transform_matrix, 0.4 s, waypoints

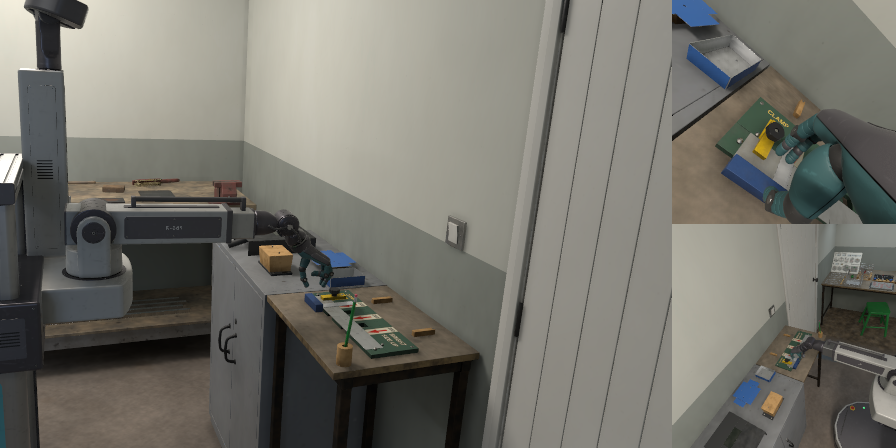R 687 -3 79, 0 0 -100, 100 1 0, 38, tips 15 22 122, 23 74 123, 6 74 123, -9 31 78, -18 32 70. Base. Camera -11 -1730 739, 39 89 -24, 92 -38 7
matrix: -0.013 1.000 -0.002 0.687 1.000 0.013 0.002 -0.003 0.002 -0.002 -1.000 0.079; gripper: 0.038; thumb: 0.015 0.022 0.122; index: 0.023 0.074 0.123; middle: 0.006 0.074 0.123; ring: -0.009 0.031 0.078; little: -0.018 0.032 0.070
base: 0.000 0.000 0.000

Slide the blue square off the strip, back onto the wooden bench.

matrix: -0.013 1.000 -0.002 0.688 1.000 0.013 0.003 -0.004 0.003 -0.002 -1.000 0.030; thumb: 0.015 0.021 0.122; ring: -0.009 0.031 0.077; little: -0.017 0.032 0.070
